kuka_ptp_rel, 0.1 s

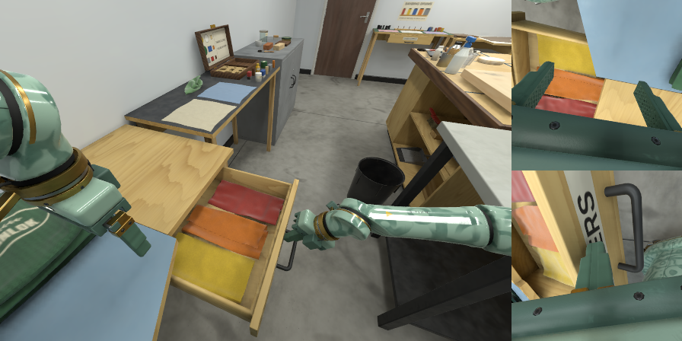R joints 77 53 -101 115 -128 38 83, 453 -118 768, 24 56 -80, -31 -73 -61, 0. L joints 132 58 -103 138 143 -105 87, 346 214 1013, 1 0 -100, 40 91 0, 100. Torso joints 256. Base. Head -3 43. Camera 183 -5 1296, 73 -4 -68, -5 -100 0

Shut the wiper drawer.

R: PTP_REL {A1 -0.43, A2 -1.43, A3 0.64, A4 -0.95, A5 -0.36, A6 -0.01, A7 0.59}
R: GRIP(0.4)
